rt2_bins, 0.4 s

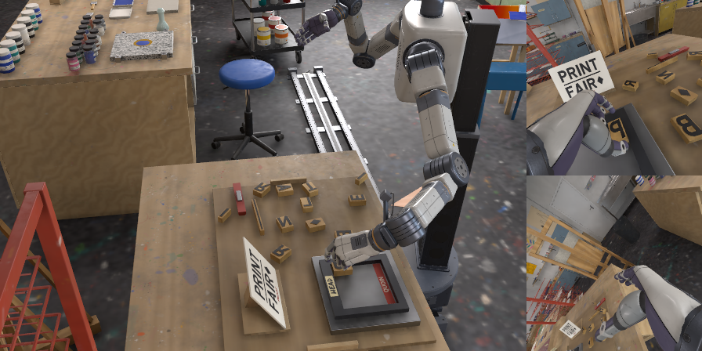R 436 -72 360, 10 98 -14, 93 -15 -35, 96, tips 15 -12 123, 21 106 124, 4 106 125, -13 107 122, -28 104 102. L 275 753 78, 18 -33 -93, -96 -27 -9, 41, tips 14 -8 124, 15 -83 126, 6 -45 64, -10 -42 57, -22 -41 51. Base. Camera 292 1808 1092, 14 -80 -58, -99 -16 -2

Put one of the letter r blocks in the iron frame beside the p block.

0 128 128 128 128 128 128 0 128 128 128 128 128 128 128 128 128 128 128 128 128 128 128 136 125 201 143 123 138 128 129 125 128 128 129 128 128 129 133 128 129 131 128 128 129 128 128 128
